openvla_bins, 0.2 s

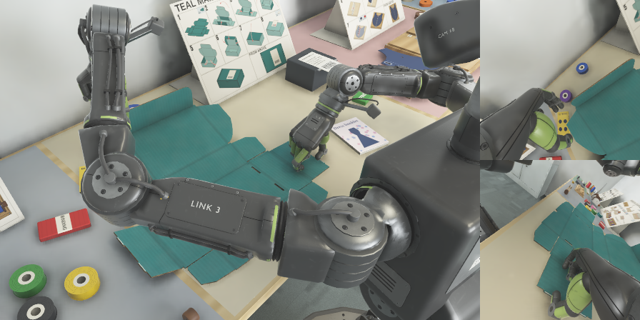R 171 13 1025, -2 75 66, -75 43 -51, 29, tips 16 16 107, 16 77 107, 6 44 74, -10 40 66, -21 39 60. L -262 -106 881, 9 83 54, 66 36 -66, 52, tips 15 -13 124, 24 -80 126, 6 -80 125, -10 -40 66, -21 -39 59. Base. Camera 669, 2 -76 -65

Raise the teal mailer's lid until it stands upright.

128 128 128 128 128 128 81 128 128 128 128 129 129 128 128 128 128 128 128 128 128 128 119 140 147 122 132 124 139 128 128 128 128 128 128 128 128 128 128 128 128 128 128 128 128 128 128
